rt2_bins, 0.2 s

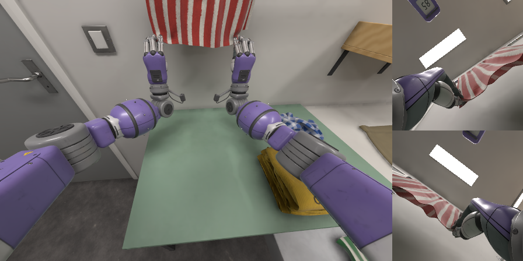R 721 -142 1149, 81 6 59, -59 -5 81, 0, tips 14 42 125, 22 49 125, 6 49 126, -12 47 122. L 698 121 1158, 81 6 59, 58 5 -81, 0, tips 13 -44 124, 21 -50 125, 3 -47 125, -12 -47 122. Base. Head 0 45. Camera 186 0 1250, 71 0 -71, 0 -100 0

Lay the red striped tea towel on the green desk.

0 119 127 130 128 134 128 255 128 128 128 128 128 128 128 128 128 128 128 128 119 128 130 126 133 128 255 128 128 128 128 128 128 128 128 128 128 128 128 128 128 128 128 128
